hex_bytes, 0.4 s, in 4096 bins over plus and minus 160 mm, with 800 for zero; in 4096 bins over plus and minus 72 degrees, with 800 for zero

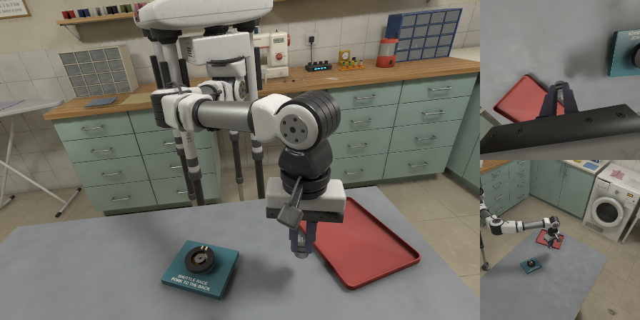R 72 347 308, -1 100 0, -98 -1 19, 13. Camera 1275, -5 49 87, 100 10 0

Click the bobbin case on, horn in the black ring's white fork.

8C8C6380E7FC7FE85AFFF
